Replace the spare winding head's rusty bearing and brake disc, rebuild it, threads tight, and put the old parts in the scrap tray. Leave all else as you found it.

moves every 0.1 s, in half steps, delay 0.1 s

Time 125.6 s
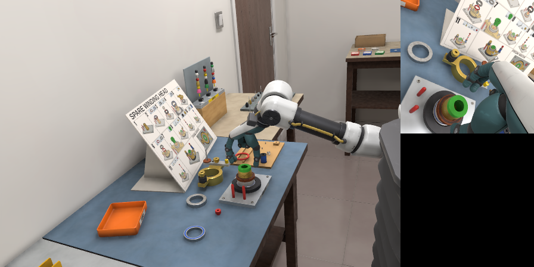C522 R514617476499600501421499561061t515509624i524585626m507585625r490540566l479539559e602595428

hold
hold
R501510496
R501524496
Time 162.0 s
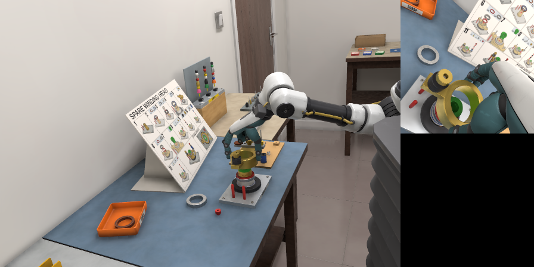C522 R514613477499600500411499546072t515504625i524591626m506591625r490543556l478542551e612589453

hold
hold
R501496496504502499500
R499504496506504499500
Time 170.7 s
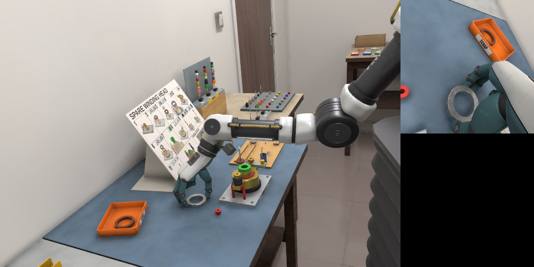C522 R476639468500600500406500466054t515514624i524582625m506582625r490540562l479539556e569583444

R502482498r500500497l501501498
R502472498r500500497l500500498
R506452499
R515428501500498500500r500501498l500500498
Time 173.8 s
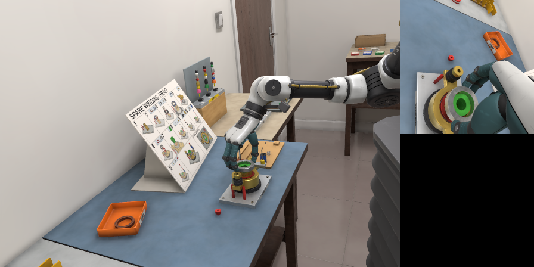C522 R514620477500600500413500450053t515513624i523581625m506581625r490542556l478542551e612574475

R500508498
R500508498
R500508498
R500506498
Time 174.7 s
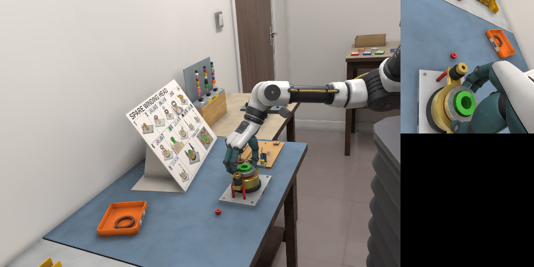C522 R514623477500600500413500450053t516513624i524581625m507581625r490542556l478542551e611575473

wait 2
R500498498500538500500
R500498498500578498500
R502498498500598500500t499518497r500501499
R500498498500602500500
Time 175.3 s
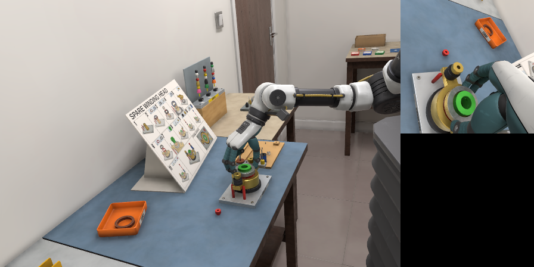C522 R514623477501600500402501482053t516513624i524581625m507581625r490542556l478542551e616581466

R500498498500604500500
R498498498502604500500
R498498498502606500500
R500498498502610498500
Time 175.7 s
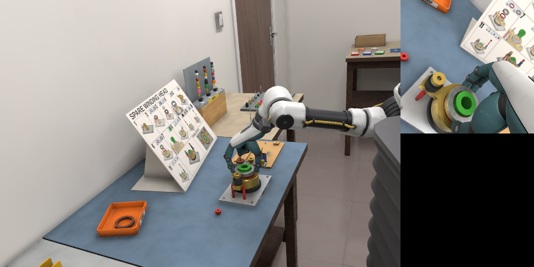C522 R514623477500600499415500553053t514513624i524581625m507581625r490543556l478542550e609593443

R500498498502612498500t502519497i499491499m499492498
R498500498502614498500
R498500498502592498500t501511499i500495500m500495499
R500498498502552498500t500501500i500499500m501500500
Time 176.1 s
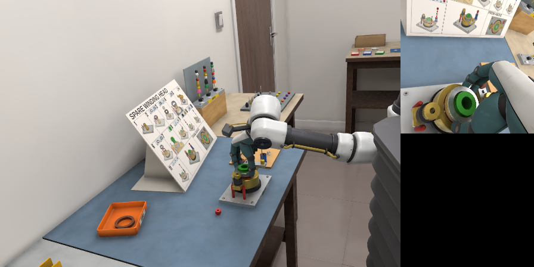C522 R514623476499600499478500598053t514513624i523581625m506581625r490543556l478542550e592595426

Rt500498500i500502500m501502500
Rt501496500i500504500m500504500
R500498500500478500500t501494500i500506500m500506500r500499502l500499501
R500498498500436500500t502495500m500504500r500499504l500499503
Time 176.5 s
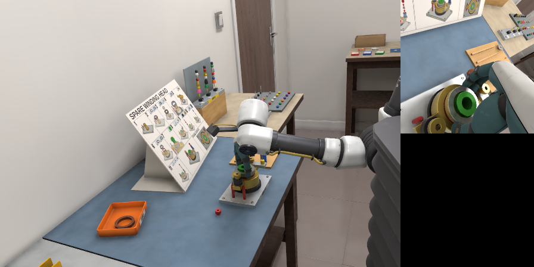C522 R514623476500600500490500600060t514509624i524584625m507584625r490543556l478542550e591595426

R502498500500402500500t501498500i500502500r500498507l501498506
R502496500500388500500m500502500l500499504
R502496500500388500500
R500496498498388502500r500500502l500500502
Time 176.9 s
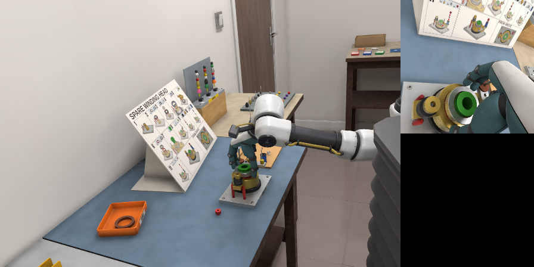C522 R514624477501600500431500572066t515506624i524587625m507587625r490540562l478540556e608594440

R500496498498392502500t500511500i500491500m500490500r500500504l501499504
R499496496498396500500t500504500i500499500m500498500r500500503
R499494496498396500500t500505500i500496500m500496500
R500496498498400500500t500502500
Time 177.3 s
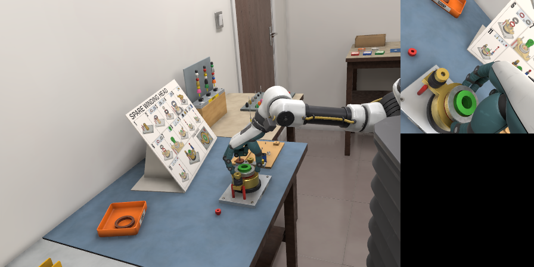C522 R514624477501600500400501505058t515511624i524584626m506583625r490540566l479539559e616582464

R500494500498404502500t500510499i499494499m500494499r500500498l500500498
R498494498498434502500t501516498i499491499m500491498r500500497
R500494498t501517498i499491499m500491498l501500497
R500494498500524500500t500518498i499490500m500491499r500500497l501501497
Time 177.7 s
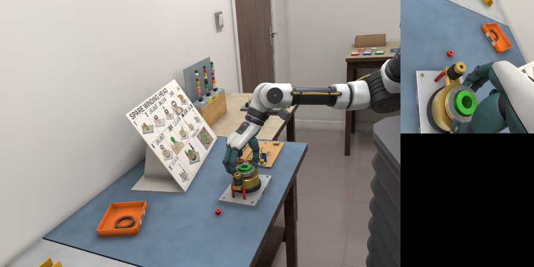C522 R514624477500600500412500453054t516513624i524582625m506581625r490540564l479539558e612576472

R502496498500568500500r500500497
R501496496500592500500i499490499r500500497l500500498
R499496496500598500500r500500497l500500498
R500496498500602500500
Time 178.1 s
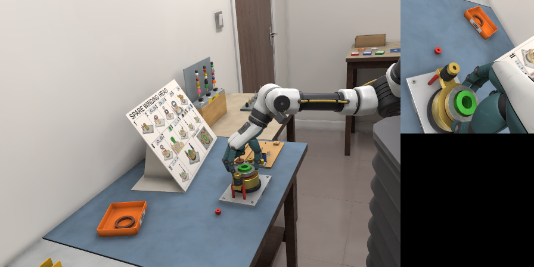C522 R514623477500600500400500498053t514514624i524582626m506581626r490540560l479540555e616584462

R500496498502606500500t502518498m500491498r500501497l500501498
R498496498502612500500
R498496498502612500500
R498496498502610498500t502518497r499501499l500501499
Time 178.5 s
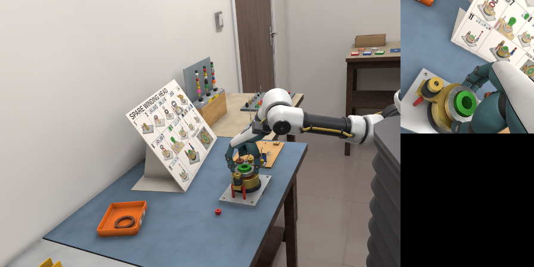C522 R514624477500600499427500568053t514513625i524581625m507581625r491541557l479540552e606595437

R498496498502610498500
R497496497502596500500
R497496497502556500500t503519497r500501499l500501499
R500496498
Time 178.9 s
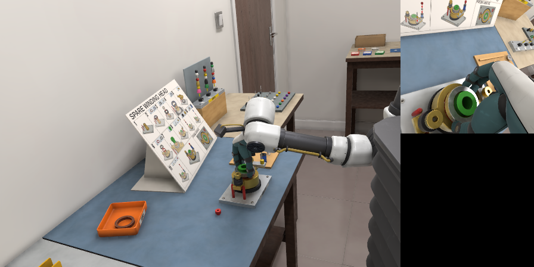C522 R514624476499600500487500599053t513513624i524581625m506581625r490542557l478541552e591595426

hold
hold
hold
hold
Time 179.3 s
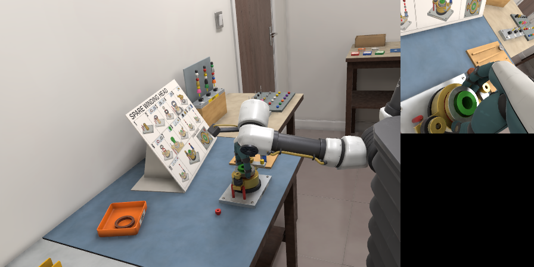C522 R514624477500600500491500600053t514513624i524581625m506581625r490543556l478542551e590595426

Rt502511499i500495500m500495499
R498494498500502500500t500502500i500499500m500499500
Rt500498500i500502500m500502500
R500496498500492500500t500496500i500504500m500504500
R500496498500454500500t501494500i500506500m500506500r500499501l500499501
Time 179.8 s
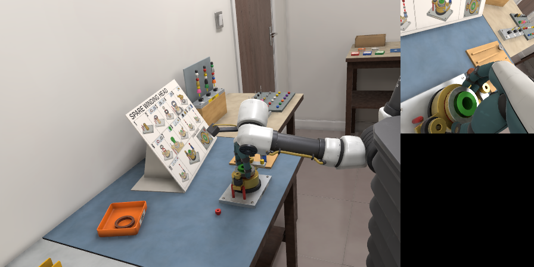C522 R514623477500600500490500599058t514510624i524583625m506583625r490543556l478542551e590595426

R502498498500414500500i500504500r500497503
R504498499500392500500t501497500r500498506l500499504
R504498499500388500500t501500500l501498506
R502496498500390500500r500500503
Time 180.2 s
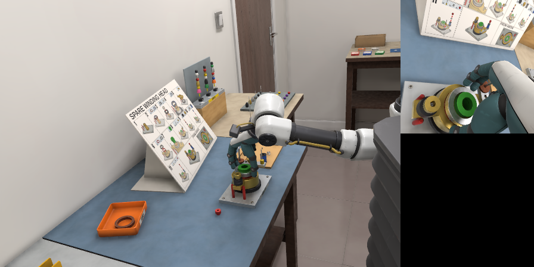C522 R514623477501600500429501571067t515506624i524587625m506587626r490540561l478540555e606595438

R501496496500392500500t500505500i500495500m500495500r500500505l501499505
R501496496498394500500t500502500i500499500m500499500
R500498498498396500500i500499500m500499500
R500498498498398500500t500505500i500495500m500495500
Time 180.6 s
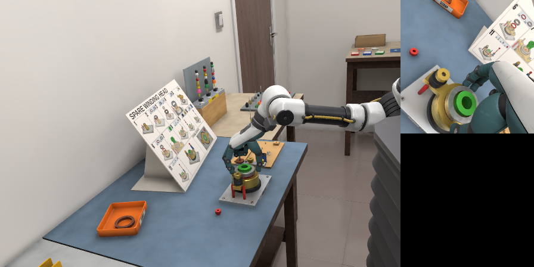C522 R514623477501600501400501503062t515509624i524585625m506586626r490540566l479539560e616584462

R500496498498400500500i500495500m500495500
R500494498496420501500i500495500m500495500
R500496498496456501500t500501500i500499500m500499500
R502496498498504500500t500508500i499496500m500496499r500500498l500500499
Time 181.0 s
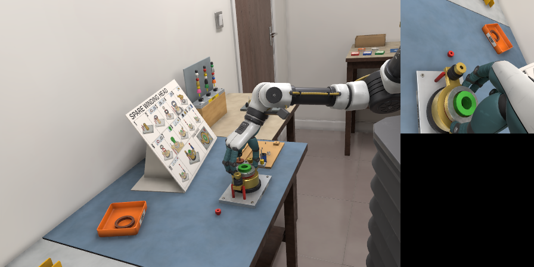C522 R514623477501600500412500452056t516511624i524582626m506582626r490540566l479539560e611576472

R502496498500552500500t500516498i499494499m500493498r500500497l500500497
R502498498500584500500t500519498i499492499m500492498
R501498496500598500500i499491499m500490498r500500497l501500497
R499498496502600500500i499490499r500500497
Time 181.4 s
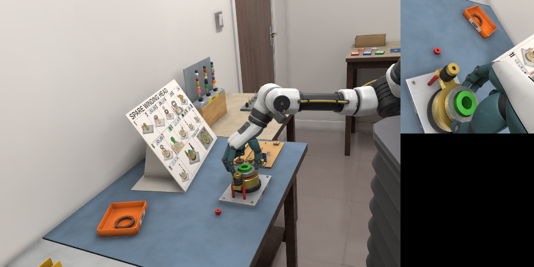C522 R514623477501600499400501499054t514513624i524581625m506582625r490540563l479539557e616582464

R500498498502606500500t502518497l501501498
R500498498502610500500r500500497l500500498
R500498498502612500500
R500498498502614500500r500501497l500500498
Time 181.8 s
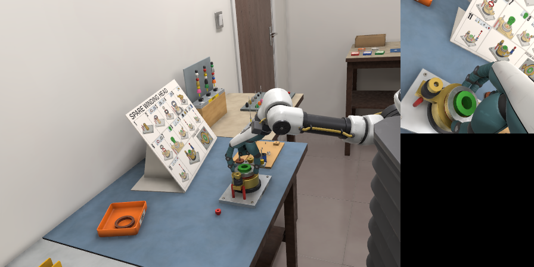C522 R514623477500600499427500568053t515513624i524581625m507581625r490540559l479540554e608594440

R497498497502614498500
R497496497502606498500t501515499i499493500m499492499
R497496497502572498500t501506500i500497500m500497500r500499500
R500496498502532498500t501499500i500501500m500501500r500499501l500500501
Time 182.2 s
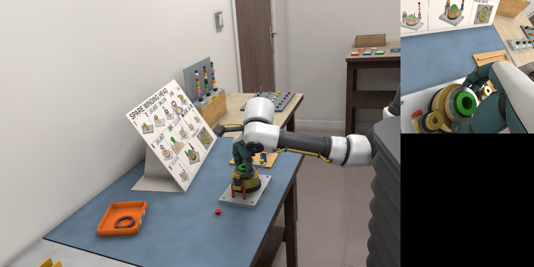C522 R514623477500600500488500599054t514512624i524581626m506581626r490541558l479540553e591595426

Rt501497500i500503500m501503500
R500498498500494498500t501496500i500505500m500505500
R500498498500458500500t501495500i500506500m500506500r500500502l500499502
R502498498500418500500i500504500m500503500r500499503l501498503
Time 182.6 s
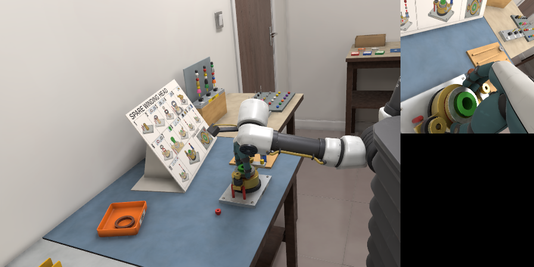C522 R514623477500600500481500598063t515508624i524586626m506586626r490540559l478540554e592595427

R504498499500394500500t500498500i500501500r500501504
R502496500500388500500r500501504l500500502
R502496498500388500500r500501503l500500502
R499496496498390500500t500504500i500497500m500496500r499500503l500501503
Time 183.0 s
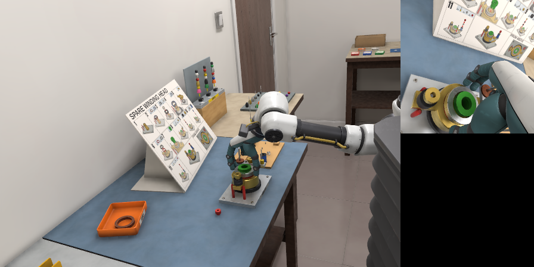C522 R514623477501600501418500558067t515506624i524587626m507587626r491540564l479538557e609593443

R499496496498394500500t500503500i500498500
R500496498498394500500t500506500i500497500m500497499r500500501l500501501
R500496498498398500500i500495500m500495500
R500496498498400500500t500504500m500495500
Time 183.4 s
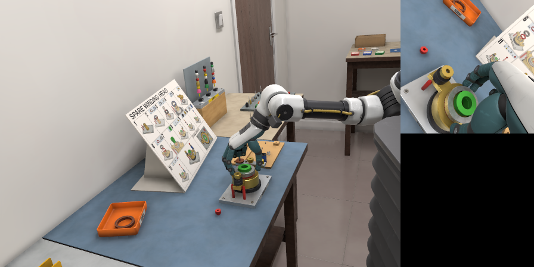C522 R514623477501600501401501487058t515511624i524583626m507583625r490540566l479539559e615581466

R500496498498416500500t500499500i500495500m499500500
R500496498498452500500t500505500i500498500m500498499
R501496496498498500500t500512499i499495500m500495499r500500497l500500498
R503498497498548500500t501519497i499492499m500492498l501500497
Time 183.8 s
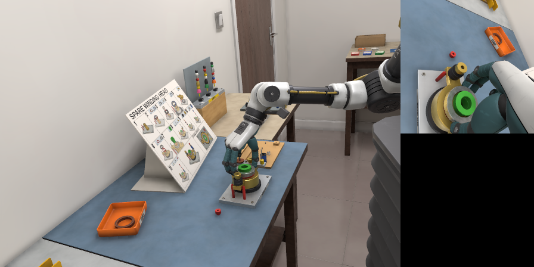C522 R514623477501600500411501454055t515512624i524582626m506581625r490540565l478539559e612576472

R503498495500582500500t501517498r500500497
R501496496500596500500t502518498i499490499m500490499r500500497l501501498
R499496496500600502500t503517498i499489499r500500497l500500498
R499498496502606500500m500490498r500500497l500500498
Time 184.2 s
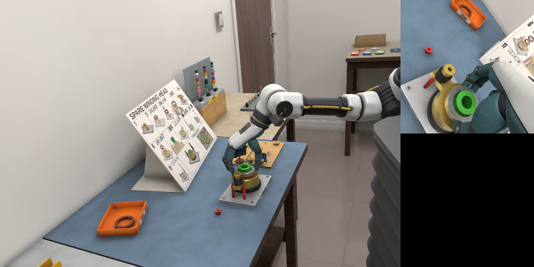C522 R514623477500600499401500515053t514513624i524581625m506581625r490540561l479540555e616585459

R499498496502610500500i499490499r500500497l500500498
R497498497502612500500
R497496497502612500500r500501498l500501498
R497496497502612498500
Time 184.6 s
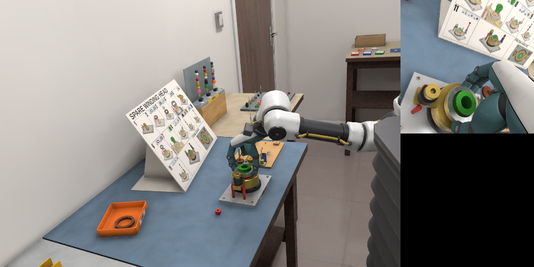C522 R514623477500600499441500580053t514513624i524581625m506580625r491540558l479540553e604595435

R497496497502610498500
R497496497502578500500r499501498l500501499
R497496497502534500500
hold
